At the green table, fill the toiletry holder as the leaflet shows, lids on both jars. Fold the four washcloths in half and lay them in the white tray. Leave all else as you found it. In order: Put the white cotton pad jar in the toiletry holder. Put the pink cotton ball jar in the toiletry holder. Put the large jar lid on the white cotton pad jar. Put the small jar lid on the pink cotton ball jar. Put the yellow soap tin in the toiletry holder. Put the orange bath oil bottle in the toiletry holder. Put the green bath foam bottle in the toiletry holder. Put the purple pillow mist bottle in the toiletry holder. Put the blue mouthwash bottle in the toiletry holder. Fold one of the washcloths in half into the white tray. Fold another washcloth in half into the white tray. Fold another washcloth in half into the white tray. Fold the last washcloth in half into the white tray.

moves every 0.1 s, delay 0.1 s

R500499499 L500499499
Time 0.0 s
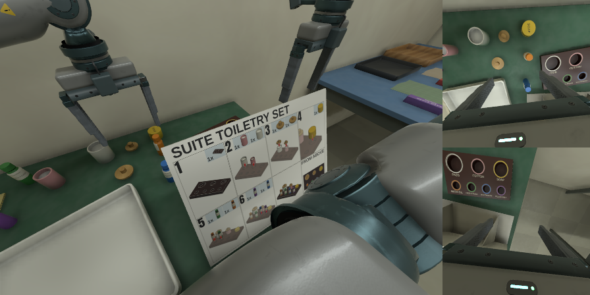C547 R560559360500600500581500558128e624486304 L440571330500600500582500558128e379516272 E464547

E508500
E530499
E562499
E596498
E626498
E646498
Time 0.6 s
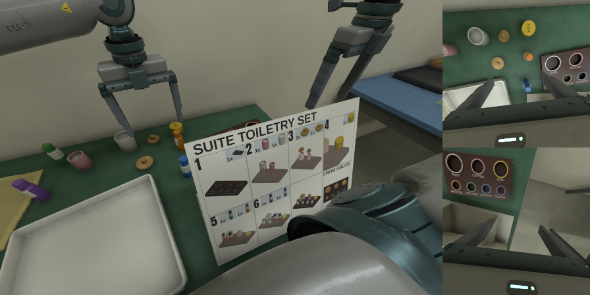C547 R591559341500600499593500536128e639486270 L467571342500600500594500535128e394516301 E479547

E656497
E652497
E637497
E611498
E576499
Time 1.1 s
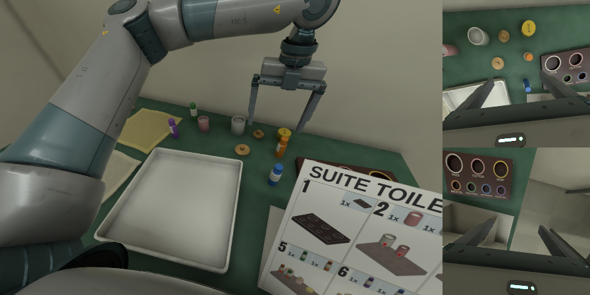C546 R643559247500600500592500461128e628486164 L554571334500600500592500461128e473516355 E523546

hold
hold
hold
hold
hold
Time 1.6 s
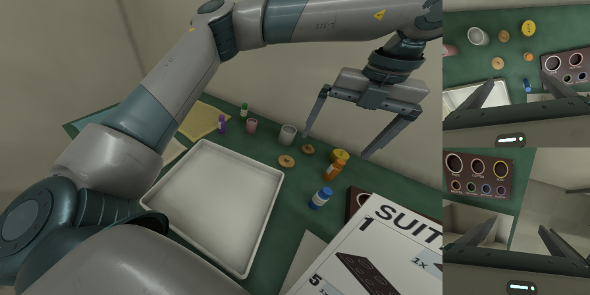C546 R643559218500600500582500443128e612486139 L574571321500600500582500443128e499516358 E534546

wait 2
R498498500
R498496500 L498500500
R498493500e501494501 Le501499501
R498490499e502491501 Le501497502
R499486499e502487501 Le501495503
R499484499e502484501 Le501494503
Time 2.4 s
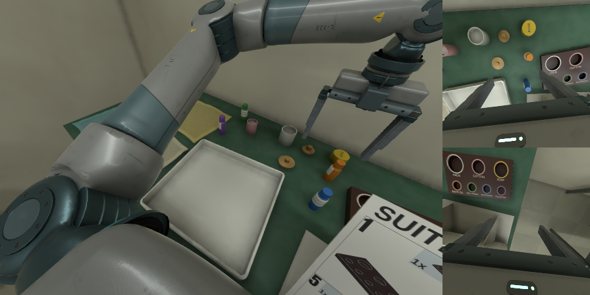C546 R643559218500600500582500443128e612486139 L574573321500600500582500443128e498517359 E534546

R499481500e502481502 Le502493503
R498478500e502478502 Le502492504
R498475500e502476502 Le502491504
R498473500e502474501 Le502490504
R499472500e502473501 Le502489504
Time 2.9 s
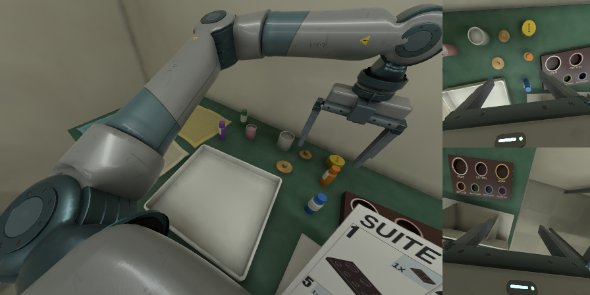C546 R643559218500600500582500443128e612485139 L574581321500600500582500443128e499522360 E534546

R499471500e502472502 L499500499e502489504
R499470499e501472502 Le502489504
R498470499e501472502 Le502490503
R498470499e501472501 Le502489503
R498471500e502472502 L498499500e502490503
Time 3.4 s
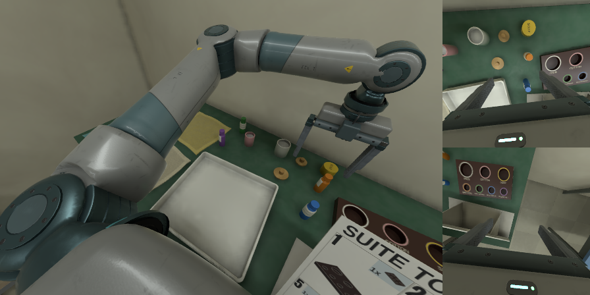C546 R643559218500600500582500443128e612485139 L574593321500600500582500443128e499528362 E534546

R498472500e502473502 Le502489503
R499474500e503474502 Le502490502
R499476500e502476502 Le502491502
R499479500e502479502 Le502492502
R498482499e502482502 Le502493501
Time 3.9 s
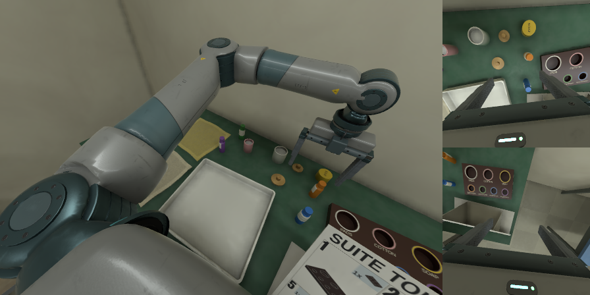C546 R643559218500600500582500443128e612485139 L574603321500600500582500443128e500535363 E534546

R498485499e502486501 L499498500e501494501
R498488499e502489501
R498491500
hold
hold
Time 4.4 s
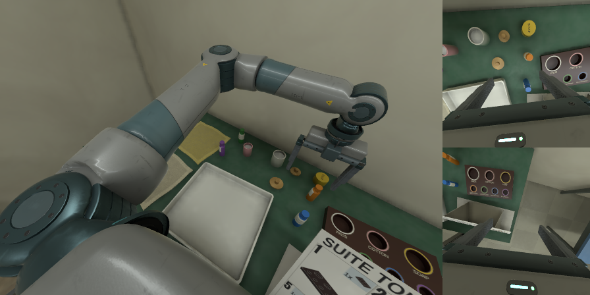C546 R643559218500600500582500443128e612486139 L574608321500600500582500443128e500538363 E534546

hold
hold
L497498500
L495499502 B500499497
L492499504500499500500 B500498494
L488499507500498500500 B500496491
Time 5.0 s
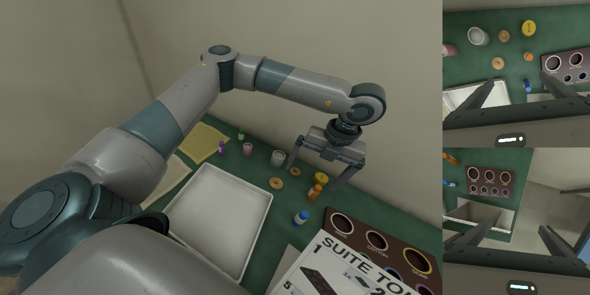C546 R643559218500600500582500443128e612486139 L573608322500600500582500443128e499538363 E534546

L485499509500497500500 B500495489
R499499499 L481499512500496500500 B500494487
L478499514500496500500 B500493484
L474499517500496500500 B500492482
L471499518500495500500 B500491480
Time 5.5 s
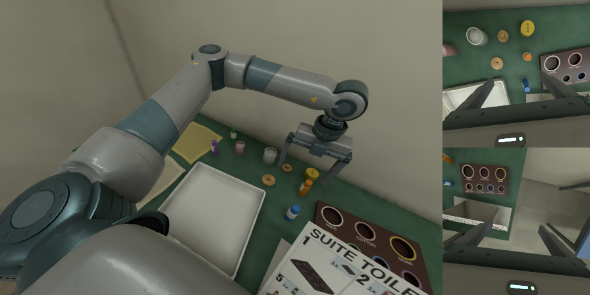C546 R643559218500600500582500443128e612486140 L565608327500600500585500448128e490538367 E534546

L469499519500495500500 B500491479
L467499520500494500500 B500490477
L465499520500494500500 B499490476
L463499520500494500500 B499489476
L462499519500494500500e459498508 B500489476
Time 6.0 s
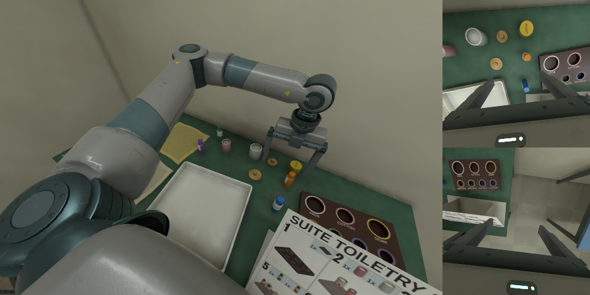C546 R643559218499600500582500443128e612486139 L553608335500600500589500454128e476539371 E534546

L462499519500494500500 B500489475
L463499519500494501500 B500490475
L463499517500494501500 B500490477
L463498516500494500500 B500490478
L465499515500494500500 B499491479
